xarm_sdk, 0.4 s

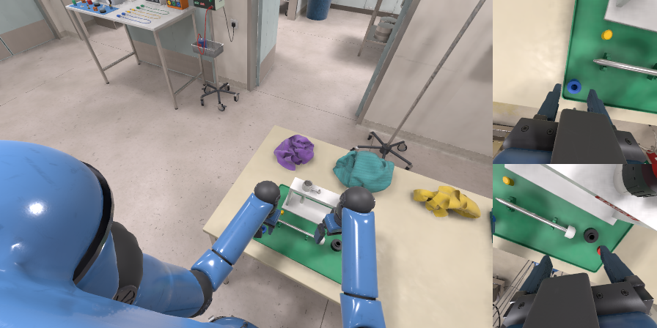R 508 -64 117, 0 0 -100, 59 -81 0, 94. L 462 161 52, 0 0 -100, 0 -100 0, 52. Base. Camera 98 37 867, 56 30 -77, 47 -88 0
right.set_servo_cartesian([508.3, -64.3, 117.2, -179.8, 0.1, 36.1])
right.set_gripper_position(850)
left.set_servo_cartesian([462.1, 161.2, 52.2, -179.9, -0.2, 0.1])
left.set_gripper_position(467)
base.move(0.0, 0.0, 0.0)

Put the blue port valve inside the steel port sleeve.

right.set_servo_cartesian([508.3, -64.6, 117.2, -179.8, 0.0, 36.1])
left.set_servo_cartesian([463.6, 161.6, 45.7, -180.0, -0.2, 0.1])
base.move(0.1, 0.1, 0.0)
